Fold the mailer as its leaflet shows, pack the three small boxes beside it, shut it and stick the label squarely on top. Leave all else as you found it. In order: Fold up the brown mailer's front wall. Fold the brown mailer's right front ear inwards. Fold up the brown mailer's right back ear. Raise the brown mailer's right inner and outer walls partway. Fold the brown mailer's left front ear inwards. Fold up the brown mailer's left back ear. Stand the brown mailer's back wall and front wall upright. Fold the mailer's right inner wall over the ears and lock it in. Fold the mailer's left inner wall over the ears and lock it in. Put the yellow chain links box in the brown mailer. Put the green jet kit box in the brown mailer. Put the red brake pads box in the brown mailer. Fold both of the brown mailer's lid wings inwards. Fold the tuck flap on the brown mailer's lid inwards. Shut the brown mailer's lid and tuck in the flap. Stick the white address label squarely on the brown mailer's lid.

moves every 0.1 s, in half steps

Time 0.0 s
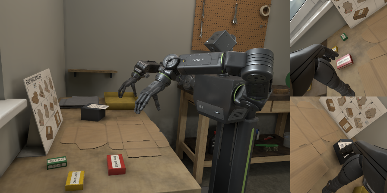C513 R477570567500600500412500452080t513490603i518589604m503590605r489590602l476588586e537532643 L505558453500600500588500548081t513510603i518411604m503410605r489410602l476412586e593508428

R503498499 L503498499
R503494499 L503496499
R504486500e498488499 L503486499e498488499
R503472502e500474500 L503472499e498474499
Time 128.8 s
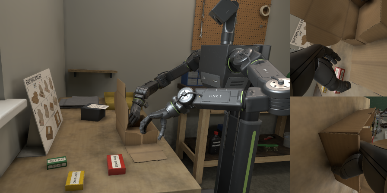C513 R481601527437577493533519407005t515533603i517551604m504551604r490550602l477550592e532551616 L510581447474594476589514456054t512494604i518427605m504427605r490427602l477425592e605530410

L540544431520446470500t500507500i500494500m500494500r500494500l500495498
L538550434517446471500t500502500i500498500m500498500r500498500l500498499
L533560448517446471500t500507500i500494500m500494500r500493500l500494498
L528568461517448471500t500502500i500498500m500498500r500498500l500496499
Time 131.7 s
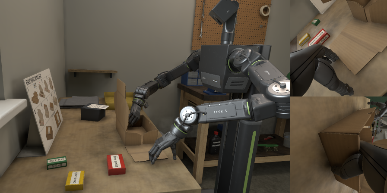C513 R481601527437577493533519407005t515533603i517551604m504551604r490550602l477550592e532551616 L522601439506599512599493509074t512504604i514418606m503417605r489417602l477417588e608532410

L500480500561500519500
L498476503558500520500i506498499
L495470509552500519500i507498500
L492466514539500516500i508497500
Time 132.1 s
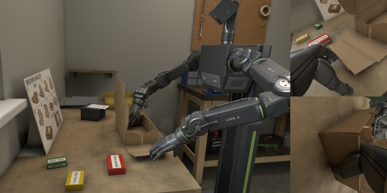C513 R481601527437577493533519408005t515533603i517551604m504551604r490550602l477550592e532551616 L522598439497591540600499508074t512504604i514418605m503417605r489417602l477417588e612527409

L491466520530500513500i508497501
L489462526518500508500
L489462526i505499500
L492470521
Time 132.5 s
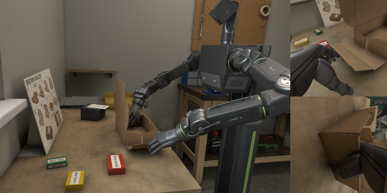C513 R481601527437577493533519407005t515533603i517551604m504551604r490550602l477550592e532551616 L521592443493587549600503509075t512504604i521416605m503417605r489417602l477417588e613526408

L495482516i502500500
Li501500500
Li501501500
Li500501500
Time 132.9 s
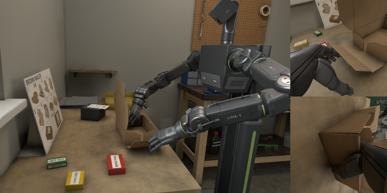C513 R481601527437577493533519407005t515533603i517551604m504551604r490550602l477550592e532551616 L520591444493586550600503509075t512504604i521417605m503417605r489417602l477417588e613525408

hold
L498498508i499501500
L494494526498502503500i499501500
L490490549495504509500i498500500
L482488566492512514500i499500500
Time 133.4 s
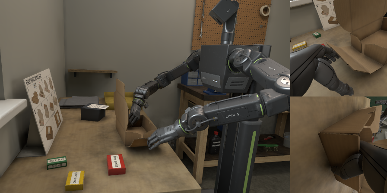C513 R481601527437577493533519407005t515533603i517551604m504551604r490550602l477550592e532551616 L520590447491587549600506508075t512504604i518417605m503417605r489417602l477417588e613526408

L476488572488522516500
L473488565487534518500
L473488558485544521500
L473486549486552524500
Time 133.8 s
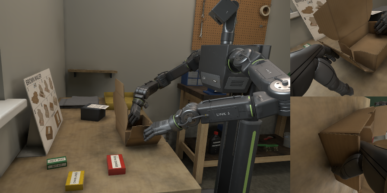C513 R481601527437577493533519407005t515533603i517551604m504551604r490550602l477550592e532551616 L516588457491589544598515490074t512504604i517418605m503417605r489417602l477417588e609530409

L471482546484558528500
L467482548482562527500i501499500
L465482551479560525500t500499500i501500500m500501500r500501500
L467486552482550522500i501500500
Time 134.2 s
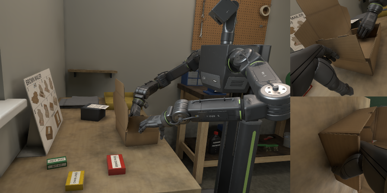C513 R481601527437577493533519407005t515533603i517551604m504551604r490550602l477550592e532551616 L511586464492592538588525459073t512504604i517418605m503417605r489417602l477417588e603534412

L471490553489538519500t500498500i501501500m500502500r500502500l500501501
L473494549496530519500t500494501i500502500e462524517
L475498550497526517500t500498500m500502500r500502500l500502501
L473508549492528514500i502493499
